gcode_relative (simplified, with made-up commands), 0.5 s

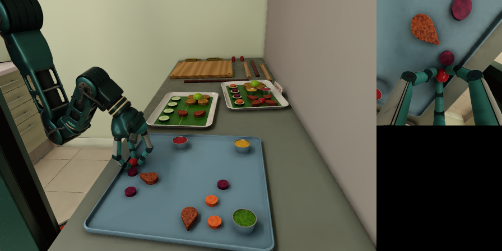R 305 -220 19, 0 0 -100, -88 47 0, 25, tips 0 -14 152, 21 12 152, -21 12 152. Base. Camera 287 -838 427, 25 85 -46, 95 -32 -6

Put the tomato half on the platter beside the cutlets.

G91 G1 X3.0 Y3.1 Z21.1 A0.0 B0.0 C1.0 S9.3
M100 (thumb) 0.0 1.2 0.6
M100 (index) -1.0 -1.0 0.0
